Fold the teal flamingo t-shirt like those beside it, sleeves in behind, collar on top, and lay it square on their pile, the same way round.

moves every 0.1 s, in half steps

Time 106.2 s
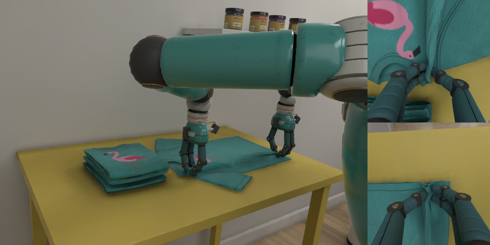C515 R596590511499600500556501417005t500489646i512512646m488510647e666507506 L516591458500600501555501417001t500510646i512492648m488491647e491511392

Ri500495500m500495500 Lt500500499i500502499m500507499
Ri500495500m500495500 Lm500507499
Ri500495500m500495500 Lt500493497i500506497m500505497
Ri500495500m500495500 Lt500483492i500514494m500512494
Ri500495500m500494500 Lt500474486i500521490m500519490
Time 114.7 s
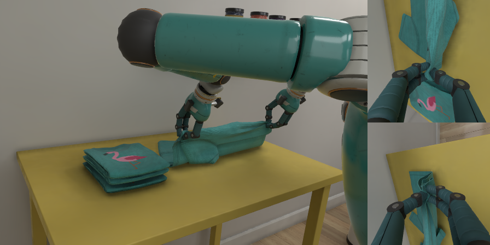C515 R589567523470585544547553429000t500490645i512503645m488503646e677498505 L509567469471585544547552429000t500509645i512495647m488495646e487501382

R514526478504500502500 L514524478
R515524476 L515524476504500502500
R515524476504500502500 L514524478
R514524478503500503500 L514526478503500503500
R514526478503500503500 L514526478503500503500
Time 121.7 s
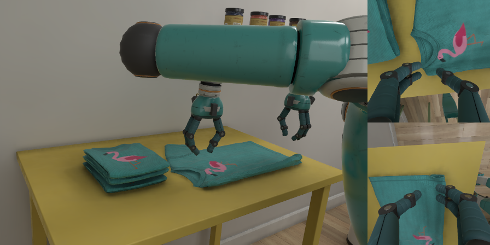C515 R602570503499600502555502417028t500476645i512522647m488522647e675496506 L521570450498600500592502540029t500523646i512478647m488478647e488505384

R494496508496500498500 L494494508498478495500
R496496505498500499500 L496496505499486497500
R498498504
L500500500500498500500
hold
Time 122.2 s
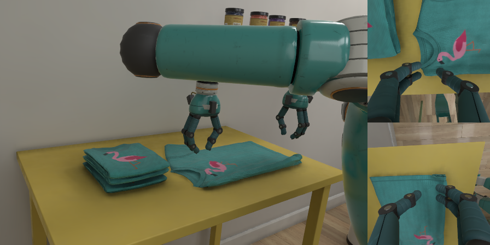C515 R601569504499600500555501417028t500476645i512522647m488522647e674496506 L521569451500600500588500548029t500523646i512478647m488478647e488505385

hold
B505500500
B517499501
R498502504498500499500 B532498502
B545497503
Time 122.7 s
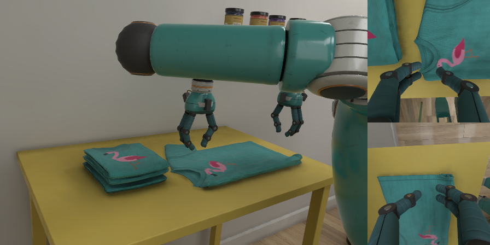C515 R597569512499600500555501417028t500476645i512522647m488522647e670496512 L516569458499600500588500548029t500523646i512478647m488478647e484505390

B550497503
B546497502
B534498502
B516499501
hold
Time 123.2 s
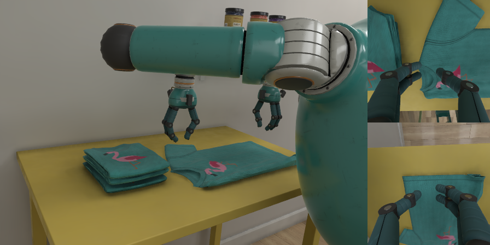C515 R586570528500600499556500417028t500476645i512522647m488522647e659496530 L506570474500600499587500549029t500523646i512478647m488478647e474505407

hold
hold
hold
hold
hold
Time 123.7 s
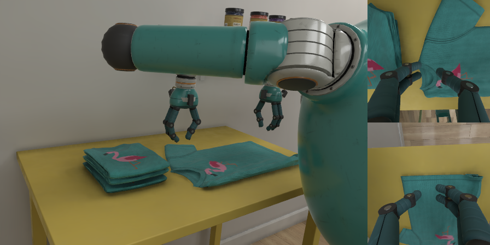C515 R587570527500600500556500417028t500476645i512522647m488522647e660496529 L507570473500600500587500549029t500523646i512478647m488478647e475505406

hold
R500502500t500494500i500507500m500507500 L500502500500494500500t500506500i500494500m500494500
R499506502t500491500i500509500m500509500 L499504502500488500500t500510500i500490500m500490500
R497508501 L499508502500480500500
R497508501t500496500 L499510502500472500500t500505500
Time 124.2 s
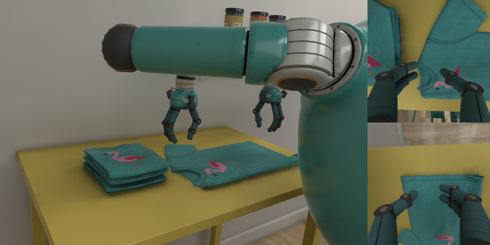C515 R587571527500600500556500417044t500468645i512530647m488530647e659497529 L507571473500600500581500558046t500532646i512469647m488469647e475506406

R497510501 L498510504500468500500
R497512501 L498510504500466500500
R497512503 L498512504500464500500
R497512503 L498512504500464500500
R497512501 L498512504500464500500
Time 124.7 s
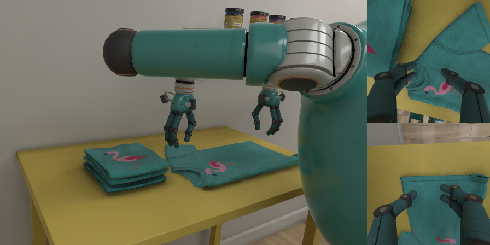C515 R586574528500600500556500417046t500468645i512531647m488531647e658499529 L506574474500600499558501581048t500533646i512468647m488468647e475508407

R497512501 L498512504500464500500
R497512503 L498512504500464500500
R497512503 L498512504502464501500
R497512501 L498512504502464501500
R497512501 L498512504500464500500
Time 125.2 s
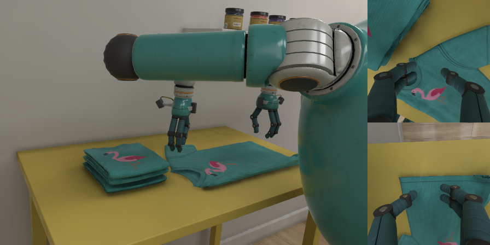C515 R585577528500600500556500417046t500468645i512531647m488531647e657500530 L506577475499600500528500596048t500533646i512468647m488468647e475510407

R497512503 L498512504500464500500
R497512503 L498512504500464500500
R497512501 L498512504500464500500
R497512501 L498510504500464500500
R499512502 L498510504500464500500e501502503
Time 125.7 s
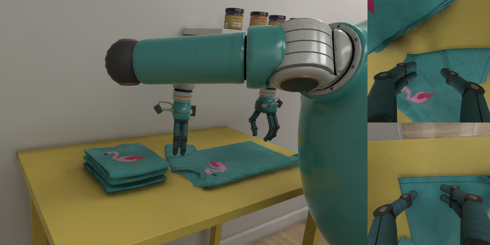C515 R584580529500600500556500417046t500468645i512531647m488531647e656502530 L505580476500600500495500600048t500533646i512468647m488468647e476513408

R498512504501502498500 L498512504500464500500e501502503
R497512503 L498512504500464500500
R497512501 L498512504501464498500
R497512501 L498512504501464498500
R497510501 L499512502500464500500
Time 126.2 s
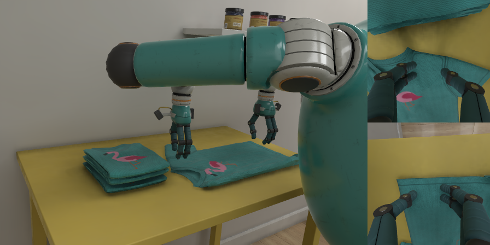C515 R584583529501600500555500417046t500468645i512531647m488531647e654504530 L505583477500600500462500592048t500533646i512468647m488468647e476515409

R497512503 L499512502500464500500
R497512503 L498512504500466500500
R497512501 L498514504500478500500
R500512500 L499514502
R500514500 L501514498
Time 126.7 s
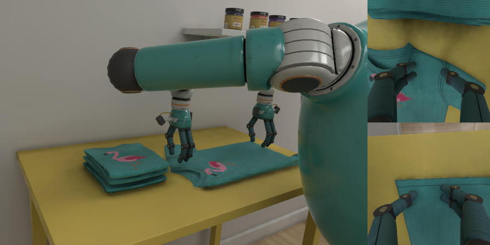C515 R583587530500600500555500417046t500468645i512531647m488531647e654506530 L505587477500600500444500583048t500533646i512468647m488468647e477517409

R500514500 L501514498
R500514500 L500516500
R500514500 L500516500
R500514500 L500514500
R500512500 L500512500
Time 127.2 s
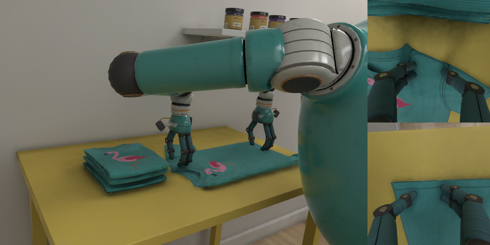C515 R583590530501600500555500417045t500468645i512531647m488531647e653508530 L505591477500600500444500583048t500533646i512468647m488468647e477519409

R500508500 L500508500
hold
Li500501500
Ri500501500
hold
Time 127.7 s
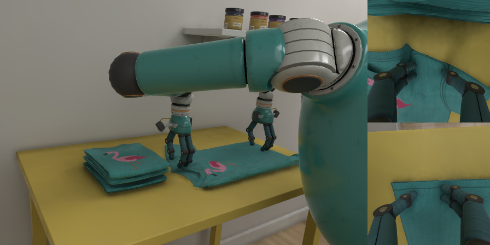C515 R583590530501600500555500417046t500468645i512531646m488531646e653508530 L505591477500600500444500583048t500533646i512468647m488468647e477519409

Rt500504500i500496500m500496500 Lt500496500i500505500m500504500
R501506498t500505500 L501506498t500495500m500505500
R504506495m500495500 L502506496t500495500i500505500m500505500
R504506495t500505500i500496500m500496500 L502506495t500495500i500505500m500505500
R504506495t500505500i500496500m500496500 L502506495t500495500i500505500m500505500
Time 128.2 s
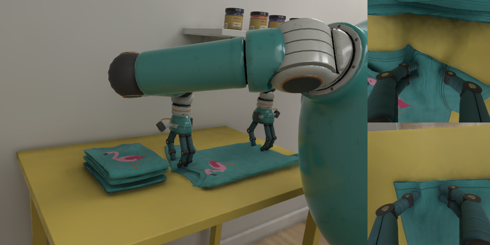C515 R584590529500600500555500417036t500473645i512526646m488526646e653508530 L505591476500600500445500583038t500528646i512473647m488473647e477519409

R505506494t500505500i500496500m500496500 L502506495t500495500i500505500m500505500
R505506494t500505500i500496500m500496500 L503506493t500495500i500505500m500505500
R505506494t500505500i500496500m500496500 L503506493t500495500i500505500m500505500
R505506494t500505500i500496500m500496500 L503506493t500495500i500505500m500505500
R505508494t500505500 L503504493t500495500i500505500m500505500
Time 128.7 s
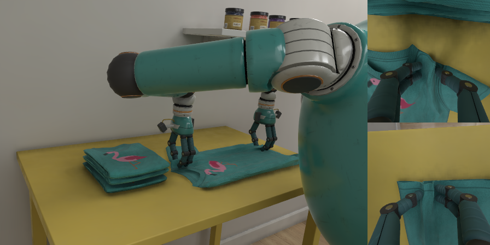C515 R584590528500600501555500417023t500480645i512520646m488520646e654508530 L506591475500600500445500583024t500521646i512480646m488480646e477519408

R505508494t500504500i500497501m500497501 L503504493t500495500i500504500m500505500
R508506492t500504500i500497501m500497501 L502506495t500495500i500504500m500504500
R508508492t500504501i500497501m500497501 L502506495t500495500i500504500m500504500
R505508494t500504500i500496500m500496500 L503504493t500495500i500504500m500504500
R506508492t500505500i500496500m500496500e502496501 L503504493t500495500i500504500m500504500
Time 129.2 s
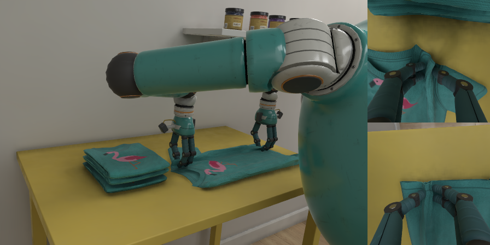C515 R585590526500600501555501417012t500485645i512514646m488514646e655508530 L507591474500600500444500583011t500514645i512486646m488486646e477519407

R508508492t500505500i500496500m500496500 L503506493t500495500i500504500m500504500
R508508492t500505500i500496500m500496500 L503504493t500495500i500504500m500504500
R508508492t500504500i500497501m500497501 L503504493t500495500m500504500
Rt500505500i500496501m500497501 L503506493t500495500i500504500m500504500
R504508495t500499500i500496500m500496500 Lt500497500m500504500
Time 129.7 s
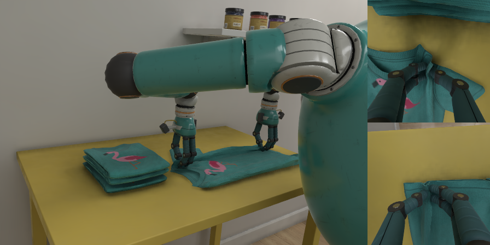C515 R586590525500600501555501417002t500490646i512509647m488509647e656507530 L508591473500600501445500583002t500509646i512490646m488490647e476519406

Ri500495500m500495500 Lt500500499i500504500m500505500
Ri500495500m500495500 Lt500500499i500505500m500505500
Ri500495500m500495500 Li500505500m500506500
Ri500495500m500495500 L499506497i500505500m500506500
Ri500497500m500497500 L498506499t500499499i500506499m500502499
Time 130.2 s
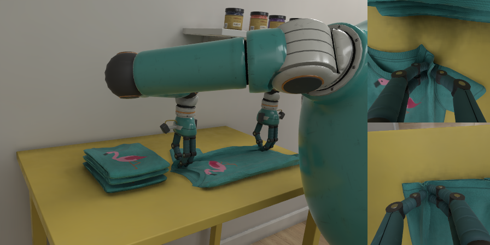C515 R587590524500600500555500417001t500487646i512504647m488504647e656507530 L509591472500600500445500583001t500512646i512494647m488494648e476519406

Rt500511495i500492496m500492496 Li500507499
Rt500522490i500484492m500485492 Lt500492497i500505497m500507497
Rt500528484i500479488m500479488 Lt500482492i500512494m500515494
Rm500480489 Lt500473485i500519489m500522489
Lt500472484i500521488m500522488
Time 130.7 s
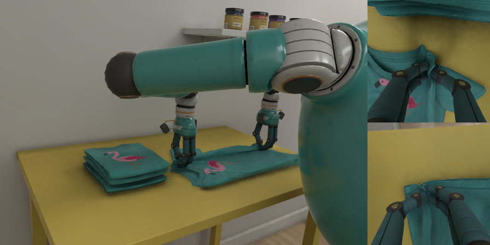C515 R586590525500600500555500417000t500489645i512503646m488503646e656507530 L508591472500600500445500583000t500511646i512495647m488496647e476519406

hold
hold
hold
hold
hold
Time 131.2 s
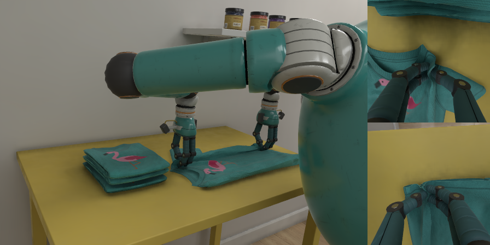C515 R586590525500600500555500417000t500489645i512503646m488503646e656507530 L508591472500600500445500583000t500511646i512495647m488496647e476519406

hold
hold
hold
hold
R504502500 L499498497
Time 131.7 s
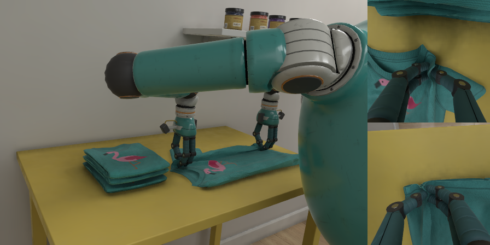C515 R586590525500600500555500417000t500489645i512503646m488503646e656507530 L508591472500600500445500583000t500511646i512495647m488496647e476519406

R505494498498500499500 L499492497
R504482495 L502480496498500499500
R505472494496500498500 L504470495496500498500
R506466492 L505466494
R508466492497500497500 L504466491496500498500
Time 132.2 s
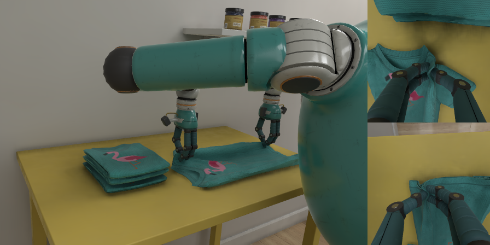C515 R588584523501600498555498417000t500489645i512503646m488503646e657504530 L509584471501600498445502583000t500511645i512495647m488496647e476517406

R509464491497500497500 L507464490496500498500e496474498
R507464490495500498500 L508464488496500498500
R508466488495500496500 L508466486495500496500
R511470485495500496500 L508468486494500495500
R511468485494500495500 L509468484494500495500
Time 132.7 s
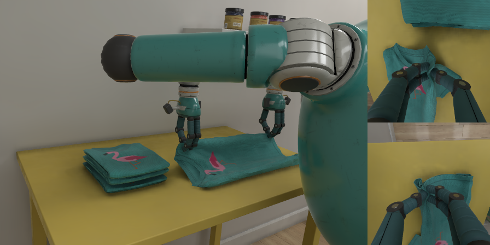C515 R590575519504600494555493417000t500489645i512503646m488503646e659500529 L511575467504600494445507583000t500511645i512495647m488496647e475511405

R511468485494500495500 L512468483494500495500
R513470482494500495500 L513468482493500497500
R513470480494500495500 L513470482493500497500
R513470480494500495500 L513472480494500495500
R514472478493500497500 L514472478494500495500
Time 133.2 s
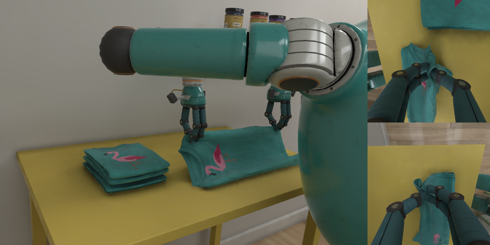C515 R594566514508599488555486418000t500489645i512503646m488503646e661496529 L515566462508599488445514582000t500511645i512495647m488496647e474507404

R517474477493500497500 L515472476494500495500
R516476479494500495500e503482497 L514476478494500495500
R516478479492500494500 L515478476493500497500
R517478477492500494500 L516478474491500496500
R518478475494500495500 L518478475492500494500
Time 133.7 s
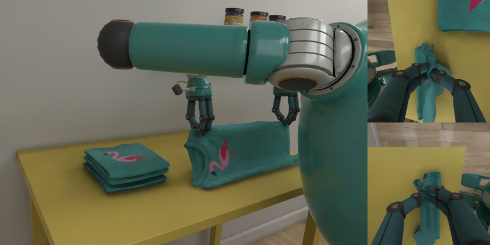C515 R598560508512598482554478419000t500490645i512503646m488503646e663492528 L519560455512598482446522581000t500511645i512495647m488496647e474504402

R518480473494500495500 L518480473494500495500
R519482471492500494500 L517482471494500495500
R519484471492500494500 L517484471492500494500
R519484471494500495500 L518484473492500494500
R519488471494502495500 L518486473493500497500
